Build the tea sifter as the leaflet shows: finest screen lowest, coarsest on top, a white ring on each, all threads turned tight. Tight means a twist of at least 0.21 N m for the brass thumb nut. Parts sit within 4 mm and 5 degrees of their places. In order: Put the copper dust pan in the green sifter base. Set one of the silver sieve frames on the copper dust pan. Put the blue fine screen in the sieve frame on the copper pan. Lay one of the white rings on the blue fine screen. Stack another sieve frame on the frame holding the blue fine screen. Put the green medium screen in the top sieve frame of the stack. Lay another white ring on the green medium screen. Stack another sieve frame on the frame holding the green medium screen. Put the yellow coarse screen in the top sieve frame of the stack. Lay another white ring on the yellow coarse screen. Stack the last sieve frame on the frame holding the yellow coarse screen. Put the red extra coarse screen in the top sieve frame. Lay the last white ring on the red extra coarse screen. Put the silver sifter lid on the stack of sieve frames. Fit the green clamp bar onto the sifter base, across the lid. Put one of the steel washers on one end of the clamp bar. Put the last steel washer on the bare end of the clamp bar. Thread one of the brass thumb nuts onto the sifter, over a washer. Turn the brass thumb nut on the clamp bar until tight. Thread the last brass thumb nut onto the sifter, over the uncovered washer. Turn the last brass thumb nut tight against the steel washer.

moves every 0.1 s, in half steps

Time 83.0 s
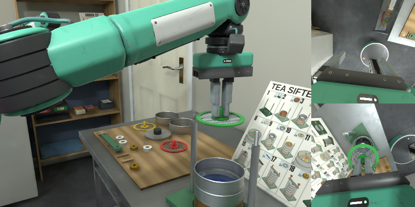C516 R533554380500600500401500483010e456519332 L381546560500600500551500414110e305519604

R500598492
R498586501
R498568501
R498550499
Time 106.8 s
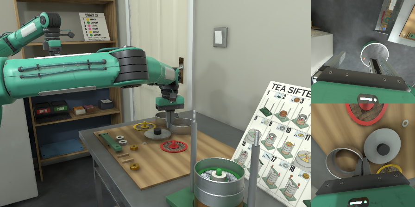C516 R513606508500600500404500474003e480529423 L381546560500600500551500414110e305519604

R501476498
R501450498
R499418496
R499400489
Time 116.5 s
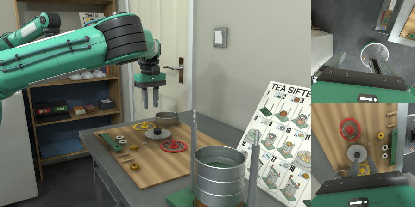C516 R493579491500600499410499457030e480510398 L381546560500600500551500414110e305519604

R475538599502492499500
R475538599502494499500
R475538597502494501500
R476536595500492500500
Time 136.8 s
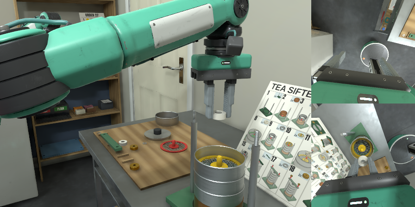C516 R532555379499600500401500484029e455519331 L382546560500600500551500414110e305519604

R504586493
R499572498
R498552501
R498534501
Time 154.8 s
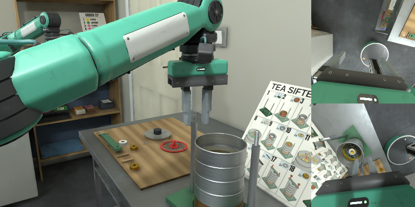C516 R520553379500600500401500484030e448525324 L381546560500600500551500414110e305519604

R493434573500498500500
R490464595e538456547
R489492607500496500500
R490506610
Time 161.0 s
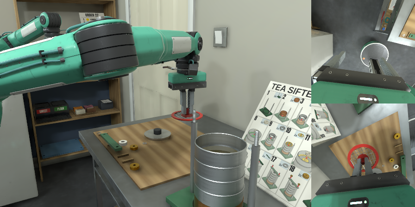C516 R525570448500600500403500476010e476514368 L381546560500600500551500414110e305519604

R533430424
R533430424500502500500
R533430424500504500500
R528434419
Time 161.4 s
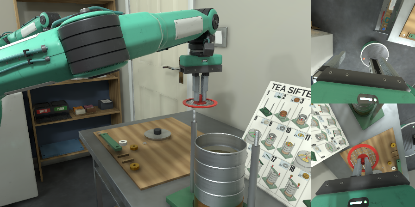C516 R532555431500600501402500479010e472511360 L382546560500600500551500414110e305519604

R523442415498502499500e483484472
R515454406498504499500e481490465
R507466400e474500453
R498482393500504500500
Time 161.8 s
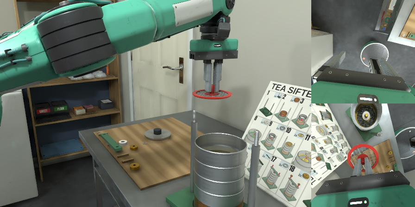C516 R536545412500600500402500481010e468509351 L382546560500600500551500414110e305519604

R493492391
R489498390500504500500
R489504397
R489526409498502499500
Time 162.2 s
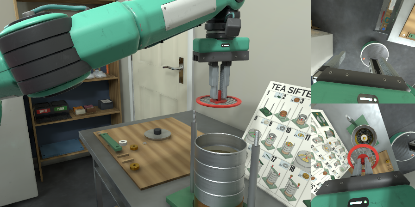C516 R534545389500600501401500483010e460514338 L382546560500600500551500414110e305519604

R491548424498502499500
R494562457
R497562482
R497548497
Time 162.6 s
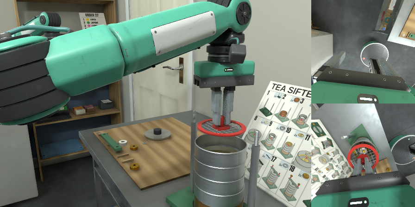C516 R533557379500600500401500484010e456521331 L382546560500600500551500414110e305519604

R496530499
R498514499
hold
R498498501
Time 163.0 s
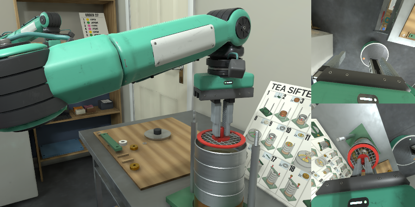C516 R533562378500600500401500484010e455522330 L382546560500600500551500414110e305519604

hold
hold
hold
R496496501
hold
R498496501
hold
R498498501
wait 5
R498500499
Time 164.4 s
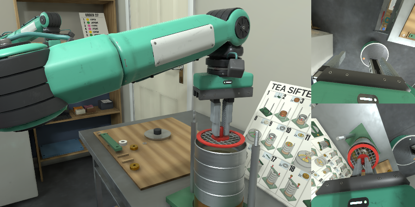C516 R533562379500600500401500484010e455522330 L382546560500600500551500414110e305519604

R498504499
R498508499
R498510501
R498510501
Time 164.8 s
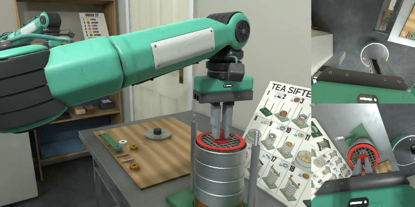C516 R533564379500600500401500484010e455523330 L382546560500600500551500414110e305519604

R498508499
R498508499e501494502
R498508499
R498508501
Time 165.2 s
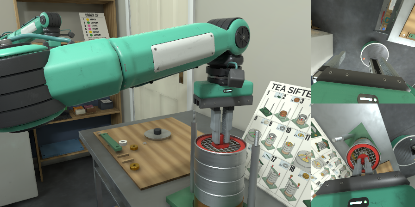C516 R533566379500600500401500484010e455523330 L382546560500600500551500414110e305519604

R496510501
R498508499
R498508499
R498510499
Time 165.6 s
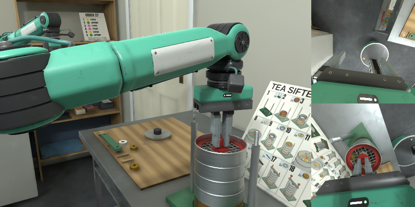C516 R533569379500600500401500484010e455523330 L382546560500600500551500414110e305519604

R498510501
R498508501
R498508499
hold
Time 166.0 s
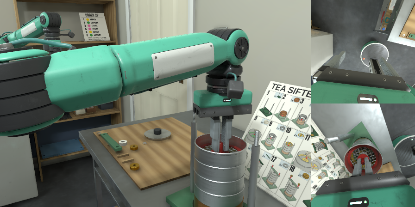C516 R533571379500600500401500484010e455524329 L382546560500600500551500414110e305519604

R498500499
hold
hold
R498500499500500500512
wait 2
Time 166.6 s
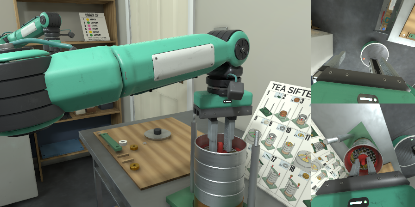C516 R533572379500600500401500484022e455524330 L382546560500600500551500414110e305519604

hold
R496488501
R496468501
R496442501
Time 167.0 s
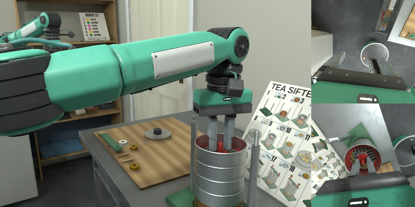C516 R533569379500600500401500484022e455524330 L382546560500600500551500414110e305519604

R498414501
R490402512500496500521
R473410534500486500500
R456434558500476500500e508472515
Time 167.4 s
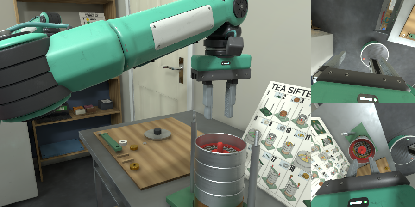C516 R531551382500600500402500480044e456519332 L382546560500600500551500414110e305519604

R446464578500468500500
R438488588500464500500
R435504591500462500500
R437510592500462500500
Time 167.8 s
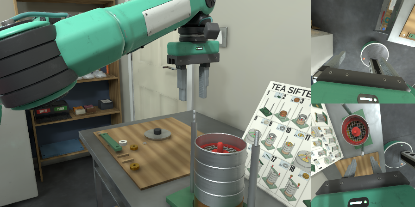C516 R519547400500600500410500456043e458516334 L382546560500600500551500414110e305519604

R438520590500462500500e516488524
R439530586500462500500e517488526
R441538585500462500500e521492529
R442546583502462501500
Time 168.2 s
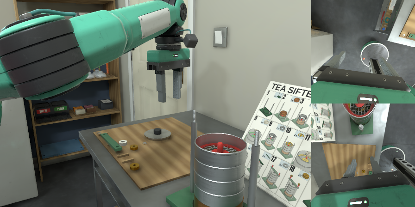C516 R506553419501600499426500432043e461514339 L381546560500600500551500414110e305519604

R444550582502462501500
R445552580502464501500
R445552580500464500500
R442552581500462500500e532494555
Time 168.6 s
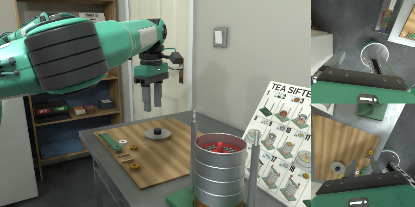C516 R495564436500600500448500415043e467515348 L382546560500600500551500414110e305519604

R442552581500462500500e532494562
R443552579502464501500e532498568
R445552580502464501500
R445550580500462500500
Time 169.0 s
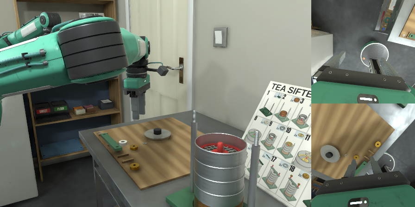C516 R483576453500600500473500404043e474514361 L381546560500600500551500414110e305519604

R445552580500462500500
R446550578502464501500
R446548576502464501500e522512586
R450548569500468500500e519512585
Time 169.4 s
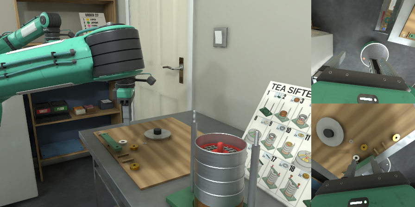C516 R472587471500600500501500400043e480516379 L381546560500600500551500414110e305519604

R461550553500476500500e514516567
R475550534502482501500
R489538516
R497524503
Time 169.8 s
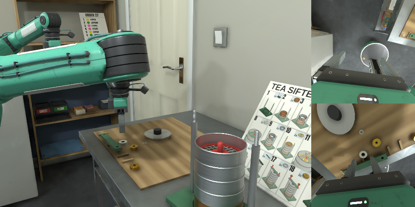C516 R466597479500600500514500401043e482520390 L381546560500600500551500414110e305519604

R499512498
hold
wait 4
R501498498
hold
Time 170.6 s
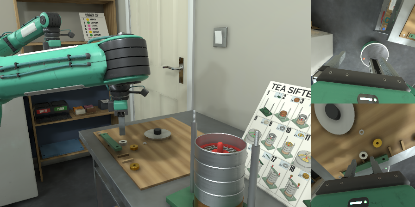C516 R466599479500600500514500401043e482521390 L381546560500600500551500414110e305519604

hold
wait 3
R499518498
R499538498
R499544498
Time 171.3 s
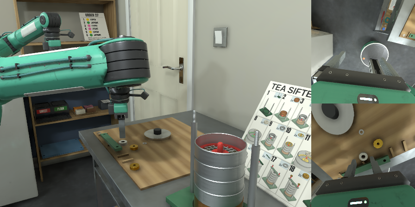C516 R466603479500600500514500401043e482523391 L381546560500600500551500414110e305519604

R499538498
R499532498
R497524497
R499512498
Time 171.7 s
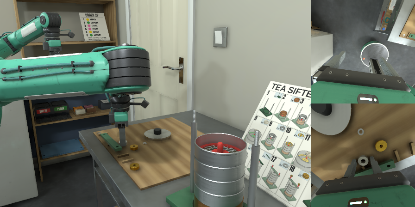C516 R466610479500600500514500401043e483527392 L381546560500600500551500414110e305519604

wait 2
R499500498500500500460
R499500498500500500460
R499498498500500500460
hold
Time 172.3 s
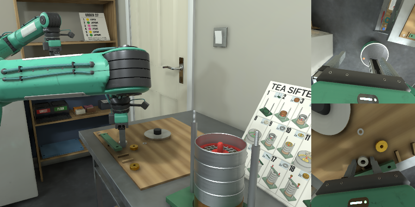C516 R466611479500600500514500401043e483527392 L381546560500600500551500414110e305519604

hold
R499498498500500500460
hold
hold
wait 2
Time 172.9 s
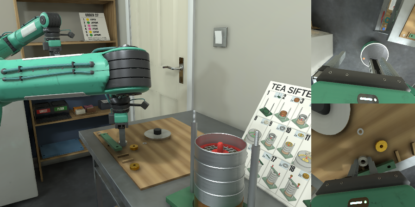C516 R466610479500600500514500401028e483527392 L381546560500600500551500414110e305519604

R500476500
R501450498
R505420489501502498500e494456479
R511408476500506500500
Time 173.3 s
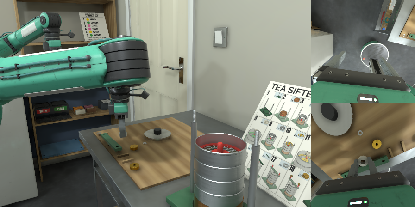C516 R467598478500600500513500401028e482522389 L381546560500600500551500414110e305519604

R528412454500520500500
R543426432500532500500
R551438419500538500500
R554444416499538502500
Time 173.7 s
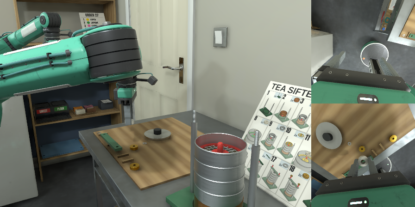C516 R476583464500600500490501401028e478516374 L381546560500600500551500414110e305519604

R554446416500538500500e472486419
R554446416500538500500
R555444414498538499500
R555446414498538499500
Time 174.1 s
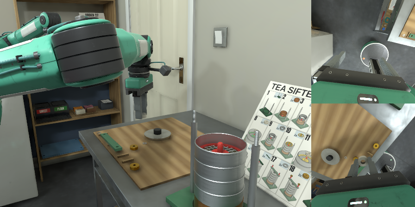C516 R488572446500600500463500407028e472515356 L381546560500600500551500414110e305519604

R556446417500538500500
R556446417500538500500
R554446418500538500500e471496456
R554446418498538499500
